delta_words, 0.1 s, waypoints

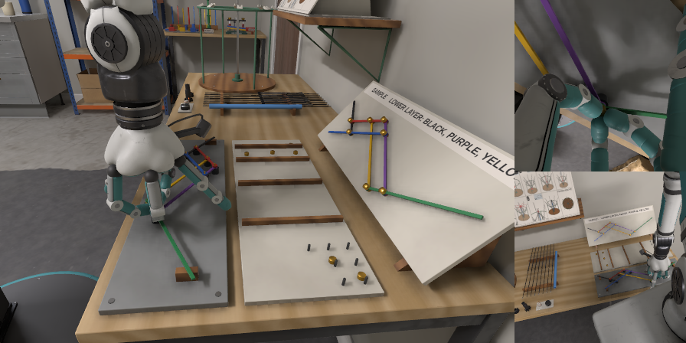R -151 298 385, 0 100 0, -21 0 -98, 6, tips 0 -11 131, 106 -35 135, 7 9 131, -7 8 131, -101 -33 139. Camera 320, 2 49 87, 100 -4 0

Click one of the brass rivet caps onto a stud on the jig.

R left 1 up 2 tipaway 0 open 1t500500500i500500500m500500500r500500500l500500500
